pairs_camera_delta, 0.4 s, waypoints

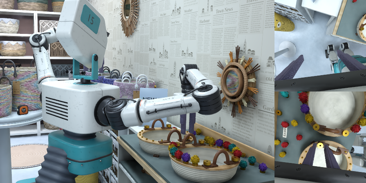R 217 170 1298, -2 99 14, -91 4 -42, 31. L -240 -118 1625, -2 99 14, 70 11 -70, 128. Base. Camera 1274, 2 -99 -14

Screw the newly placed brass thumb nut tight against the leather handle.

R: position x=+0 y=+4 z=+1 rotation rx=+1.0 ry=-51.1 rz=-7.4 | L: position x=+0 y=+0 z=+0 | base forward=+0 left=+0 turn_left=+0.0
